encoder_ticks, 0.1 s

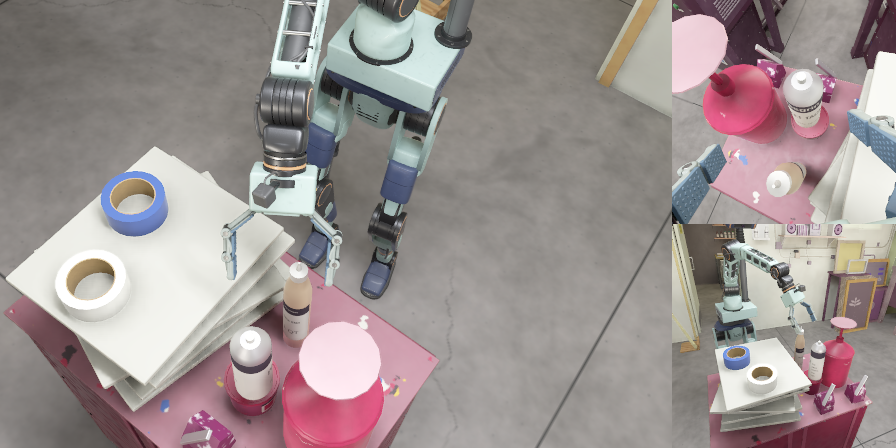R joints 12 37 32 72 -13 41 -8, 745 145 321, 52 26 -82, 42 -91 -2, 138. Torso joints 436. Camera 1181 398 1259, -51 -20 -84, -46 88 7
2186,2470,2416,2869,1898,2517,1954,138,436

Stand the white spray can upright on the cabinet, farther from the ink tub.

2233,2503,2443,2864,1893,2457,1905,138,436
